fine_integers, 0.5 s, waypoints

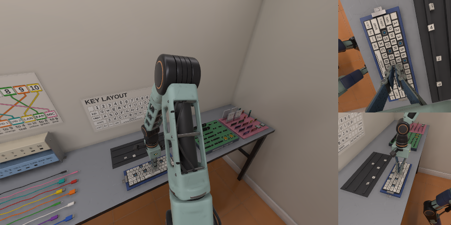R 415 -105 37, 0 0 -100, 99 -17 0, 6. Camera -10 85 716, 68 -47 -56, -57 -82 0
41474,-10454,3731,-23992,-20273,28,648

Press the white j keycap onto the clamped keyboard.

43031,-10974,5262,-25135,-18758,58,2476
